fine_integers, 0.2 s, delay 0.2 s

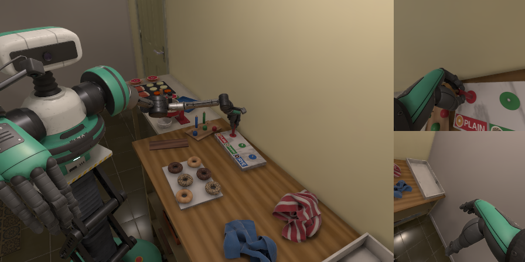R 447 -262 537, 0 0 -100, 100 0 0, 96, tips 15 -12 123, 21 106 124, 4 106 125, -13 107 122, -28 104 102. L 340 754 91, -1 1 -100, -9 -100 -1, 7, tips 15 -36 124, 24 -58 125, 6 -59 124, -10 -40 62, -21 -40 56. Base. Camera 785 -368 841, -44 71 -55, 85 53 0
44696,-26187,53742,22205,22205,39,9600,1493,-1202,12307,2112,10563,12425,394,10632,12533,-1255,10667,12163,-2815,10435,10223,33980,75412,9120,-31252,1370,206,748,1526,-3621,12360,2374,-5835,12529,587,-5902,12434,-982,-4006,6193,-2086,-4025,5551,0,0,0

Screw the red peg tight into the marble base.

44755,-26226,53715,22205,22202,36,9600,1492,-1200,12307,2112,10562,12425,393,10631,12533,-1256,10666,12164,-2816,10434,10224,34057,75434,9301,-30497,6896,185,0,1728,-5535,11662,2160,-4741,12140,586,-5090,12114,-977,-4091,5759,-2117,-4102,5248,4,4,-5
